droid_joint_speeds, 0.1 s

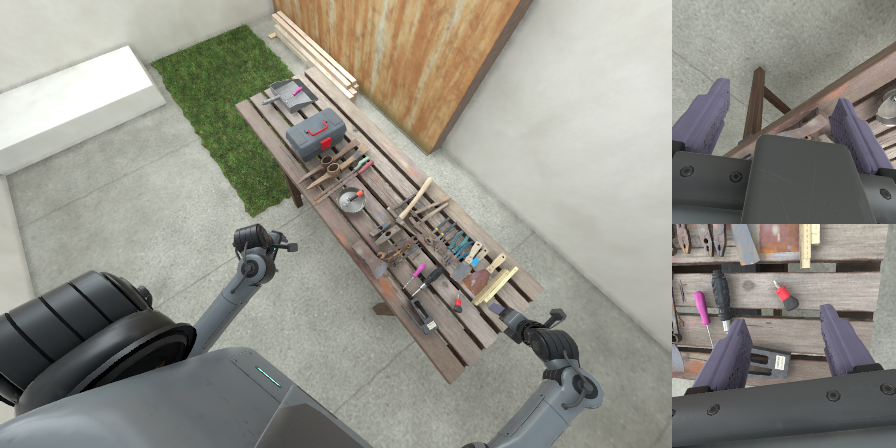R joints 7 19 20 78 -57 -60 -133, 501 -438 991, 35 4 -94, -17 -98 -11, 63. L joints -30 2 -1 129 51 -95 60, 251 297 1038, 9 -5 -99, 94 32 7, 94. Torso joints 693. Base. Camera 207 31 1800, 30 20 -93, 55 -84 0

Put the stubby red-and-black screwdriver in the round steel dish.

[-0.41, 0.14, -0.17, 0.06, 0.45, 1.05, -0.98, 0.37, 0.00, 0.00, 0.00, 0.00, 0.00, 0.00, 0.00, 0.00, 0.001, 0.000, 0.000, 0.00]
